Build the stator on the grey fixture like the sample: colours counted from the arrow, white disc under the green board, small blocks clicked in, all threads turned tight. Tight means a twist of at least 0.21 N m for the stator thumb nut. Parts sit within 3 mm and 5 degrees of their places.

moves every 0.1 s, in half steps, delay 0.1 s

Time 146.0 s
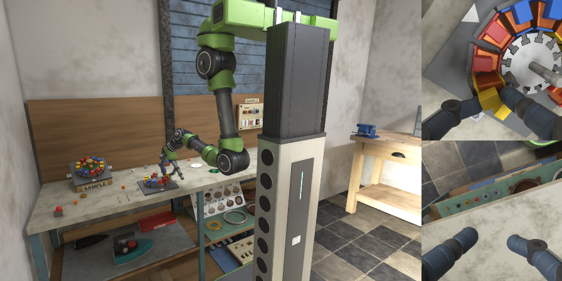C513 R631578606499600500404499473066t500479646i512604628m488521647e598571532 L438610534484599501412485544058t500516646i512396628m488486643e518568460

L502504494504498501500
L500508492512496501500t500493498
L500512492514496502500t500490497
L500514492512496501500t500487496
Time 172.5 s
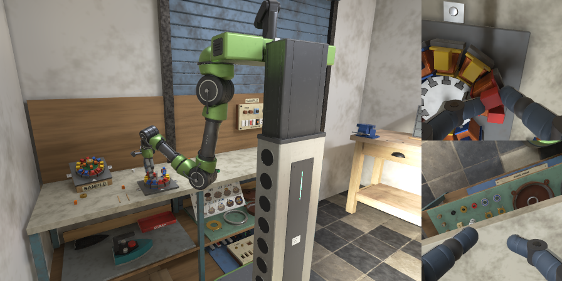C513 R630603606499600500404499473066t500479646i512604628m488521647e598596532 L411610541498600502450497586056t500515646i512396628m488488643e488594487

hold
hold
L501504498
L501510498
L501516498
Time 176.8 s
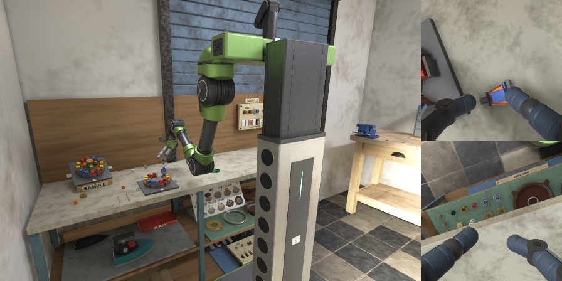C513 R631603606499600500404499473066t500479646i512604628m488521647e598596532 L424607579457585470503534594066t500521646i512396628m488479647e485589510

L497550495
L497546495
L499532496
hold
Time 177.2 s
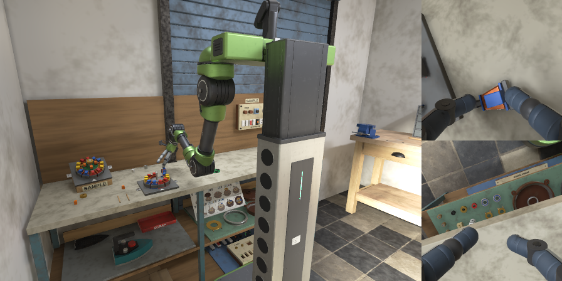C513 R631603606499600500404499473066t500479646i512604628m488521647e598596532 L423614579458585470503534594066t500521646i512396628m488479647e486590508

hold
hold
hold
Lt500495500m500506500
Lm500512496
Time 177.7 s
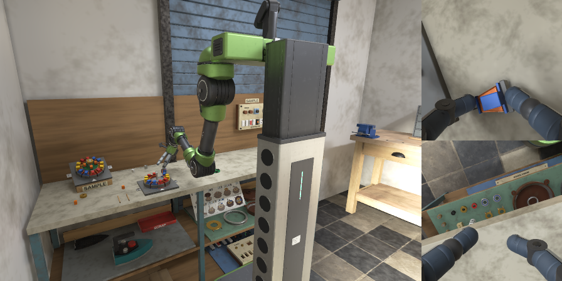C513 R631603606499600500404499473066t500479646i512604628m488521647e598596532 L424616578458586470503534594066t500521646i512396628m488479647e486590507

Lm500512496
Lm500512496
Lt500498500m500511495
Lt500496499m500511495
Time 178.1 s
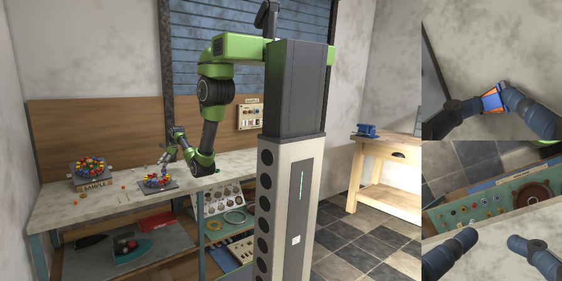C513 R631603606499600500404499473066t500479646i512604628m488521647e598596532 L424616578458586470503534594059t500518646i512396628m488487644e486590507

Lt500493498m500511495
Lt500491497
Lt500489496
Lt500487495
hold
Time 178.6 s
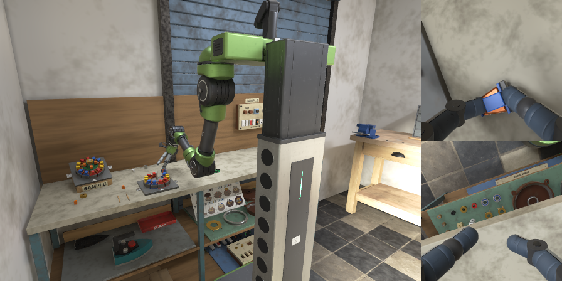C513 R631603606499600500404499473066t500479646i512604628m488521647e598596532 L424616579458586470503534594058t500518646i512396628m488489643e486590507

hold
L501464498500502500500
L499426496502506501500
L500384485504516501500
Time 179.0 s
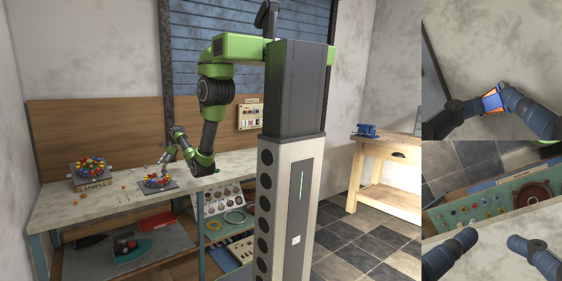C513 R631603606499600500404499473066t500479646i512604628m488521647e598596532 L424615578458586470503534594056t500516645i512396628m488488644e486590507

L501366465506530502500
L503380424510544503500
L503414385512552503500
L505468358510552501500
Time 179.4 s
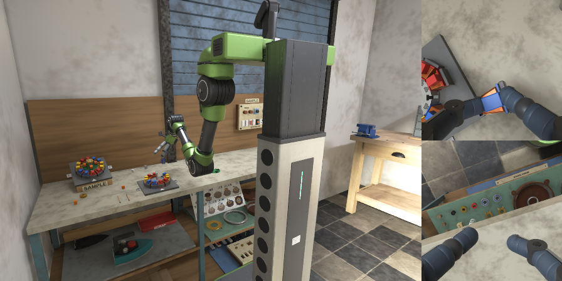C513 R631603606499600500404499473066t500479646i512604628m488521647e598596532 L423596574453586480516531594056t500515645i512396628m488488644e485590507

L505512356508546500500
L504550391506530500500
L504568435
L504556472
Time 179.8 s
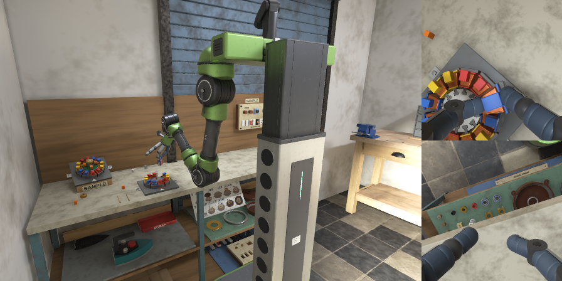C513 R630603606499600500404499473066t500479646i512604628m488521647e598596532 L424595553450586498541526588056t500515645i512396628m488488644e492595489

hold
L501512496
hold
hold
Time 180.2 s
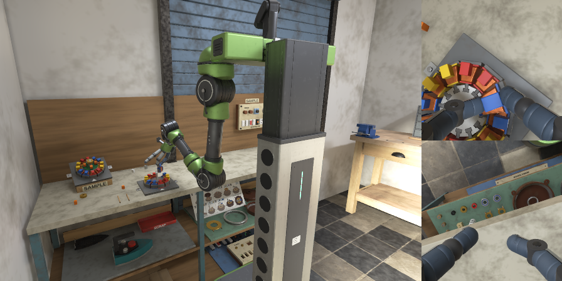C513 R630603606499600500404499473066t500479646i512604628m488521647e598596532 L424602550450586499542525587056t500515645i512396628m488488644e497595484

hold
L500500494510500503500
L498504491519500505500
L498508491519500505500
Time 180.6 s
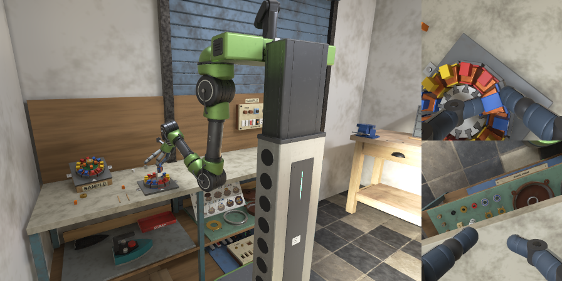C513 R630603606499600500404499473066t500479646i512604628m488521647e598596532 L424602549449586501542524588056t500515645i512396628m488488644e497595483

L500514494
L499516496
L501520498
L501520498
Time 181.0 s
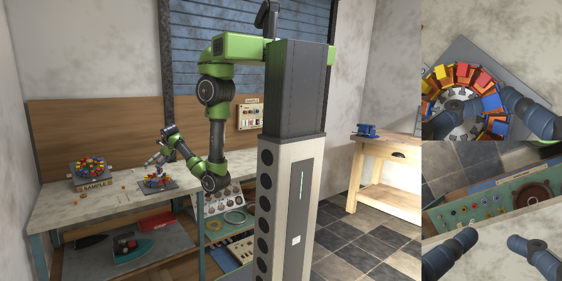C513 R631603606499600500404499473066t500479646i512604628m488521647e598596532 L424605549447585507542518589056t500515645i512396628m488488644e502596479

L501518498
L501516498
L501514498
L501514498
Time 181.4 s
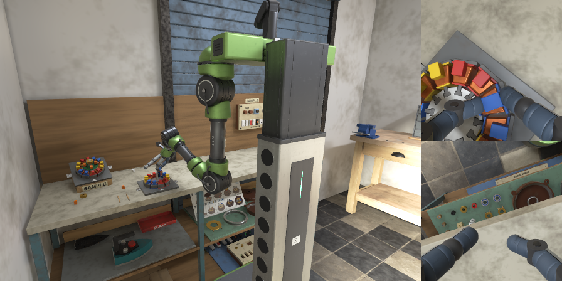C513 R630603606499600500404499473066t500479646i512604628m488521647e598596532 L423608549447585507542518589056t500515645i512396628m488488644e503596478

L501514498
L502514499t500501500
hold
L501512496
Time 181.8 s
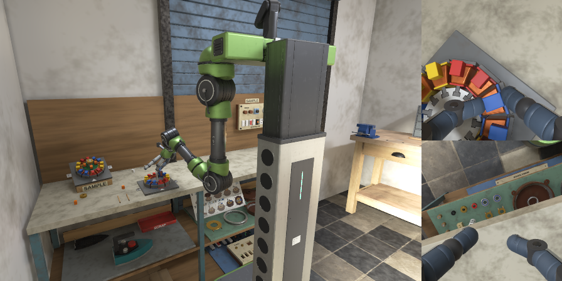C513 R631603606499600500404499473066t500479646i512604628m488521647e598596532 L424609549447585507542519589058t500518646i512396628m488490642e503596477

Lt500496499
Lt500491498
Lt500488497
L501500498502500499500
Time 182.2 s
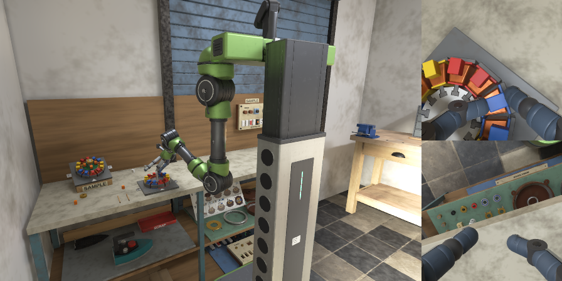C513 R630603606499600500404499473066t500479646i512604628m488521647e598596532 L423610549448585507542518589058t500519646i512396628m488492642e504596477

L499506496505498497500t500496499
L499512496507498496500t500495498
L499516496t500494497
L501514498t500491496
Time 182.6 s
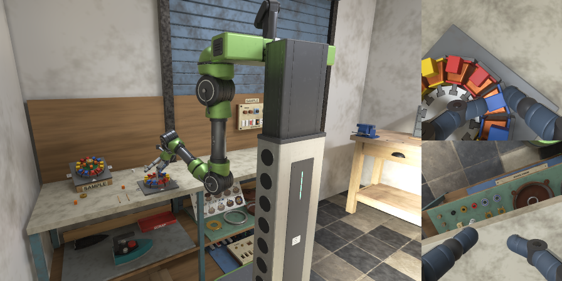C513 R630603606499600500404499473066t500479646i512604628m488521647e598596532 L423612548449585509541515590058t500518646i512396628m488491643e505596476

L501510498t500489495
Lt500487494
hold
hold
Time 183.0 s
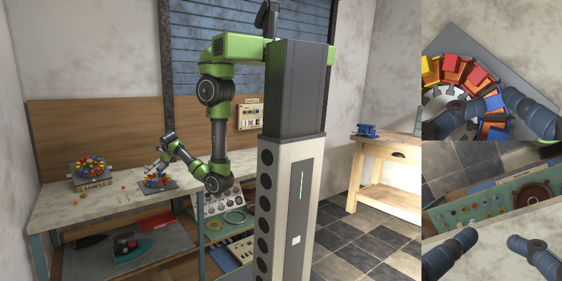C513 R631603606499600500404499473066t500479646i512604628m488521647e598596532 L423613549449585510541515590057t500517645i512396628m488490643e505595476

hold
Lt500506500m500495499
Lt500509500
Lt500509500
Lm500495499
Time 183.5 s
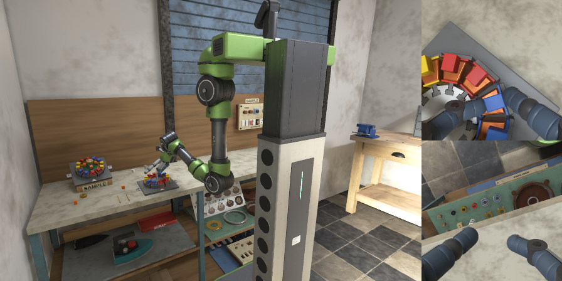C513 R631603606499600500404499473066t500479646i512604628m488521647e598596532 L423613549449586509541515590061t500520645i512396628m488489642e505596476

Lt500498500m500495499
Lt500495500m500495499
Lm500495499
Lt500497500m500494499
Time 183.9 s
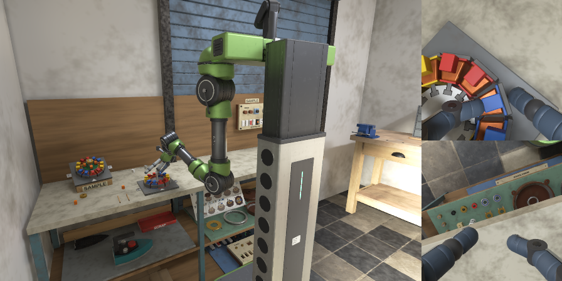C513 R631603606499600500404499473066t500479646i512604628m488521647e598596532 L424613549449586509541515590064t500523645i512396628m488487641e505596476

Lm500493500
Lm500492501
Lm500490502
Lm500489503
Lm500489503
Lm500488503
L498482493502502499500t500525501i500551520m500466506
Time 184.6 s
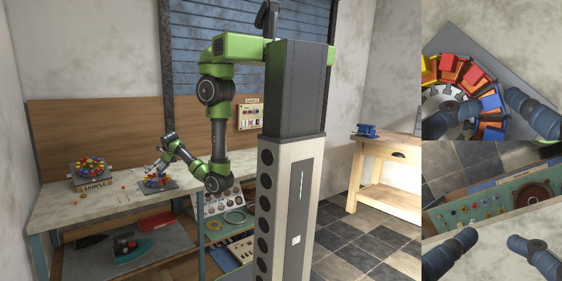C513 R631603606499600500404499473066t500479646i512604628m488521647e598596532 L424613549449585509541515590062t500520645i512396628m488485641e505596476

L498448493501504498500t500533501i500552519m500451504
L506414508499510496500t500538500i500537513m500439498
L523392529496518493500t500533499i500502501m500433487
L544400566493526490500t500525499i500486500m500459489
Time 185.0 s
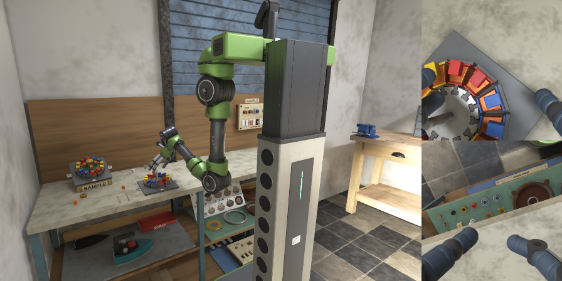C513 R630603606499600500404499473066t500479646i512604628m488521647e598596532 L424605550450586510544515589097t500553646i512442647m488438646e502596478

L565430601487534486500t500517499i500486500m500493500
L579462624483540485500m500512507
L587482635482544484500m500516509
L588492637481544486500
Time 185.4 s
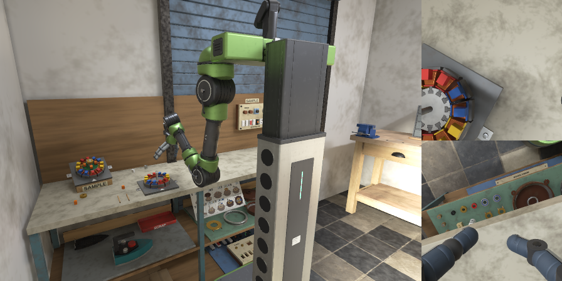C513 R630603606499600500404499473066t500479646i512604628m488521647e598596532 L435594566458590512561518577126t500575645i512426646m488419643e491594491

L590498638483544487500
L586516630482542489500
L577544617484536491500
L560570590488528492500
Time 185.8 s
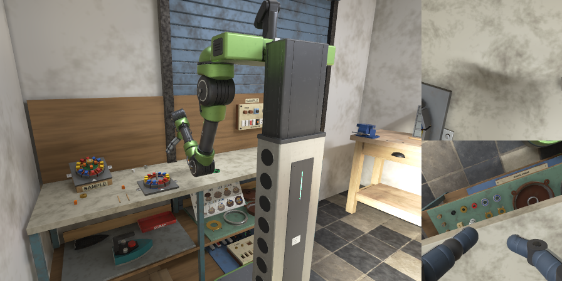C513 R631603606499600500404499473066t500479646i512604628m488521647e598596532 L449595589468594511579521558126t500575645i512426647m488426647e486589508

L537586554493518496500
L516576523
L505550504
L501522498
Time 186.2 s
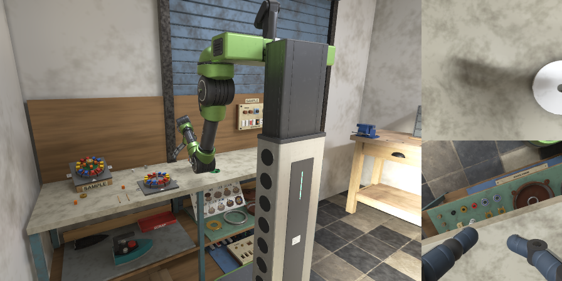C513 R631603606499600500404499473066t500479646i512604628m488521647e598596532 L455608598471595509585522549126t500575645i512426647m488426647e487588513

hold
hold
hold
L502520501
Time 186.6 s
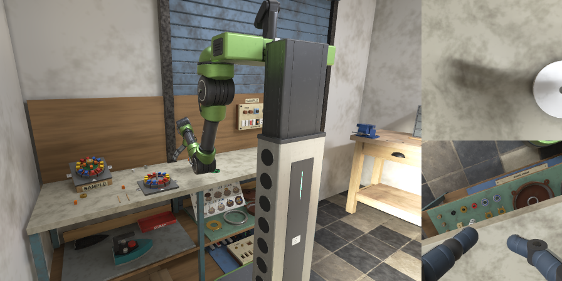C513 R631603606499600500404499473066t500479646i512604628m488521647e598596532 L455609598471595509585521549126t500575645i512426647m488426647e488588512

L503540503500502500500
L503552503
L504550501
L502536499
